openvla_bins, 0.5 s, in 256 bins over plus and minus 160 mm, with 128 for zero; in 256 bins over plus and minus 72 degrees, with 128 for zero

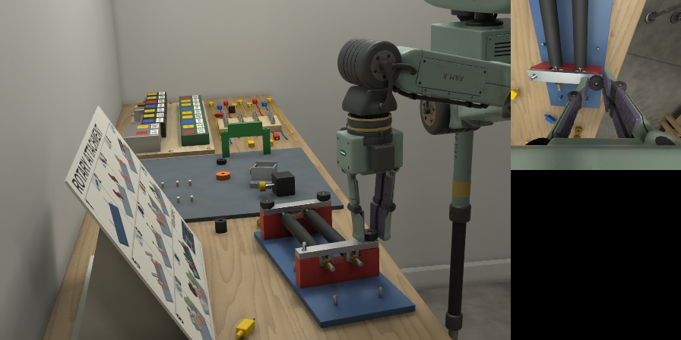R 171 85 1060, 5 96 28, 94 -14 30, 23. Base. Camera 483, -5 -96 -29

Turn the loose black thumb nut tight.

128 128 128 132 203 150 80 128 128 128
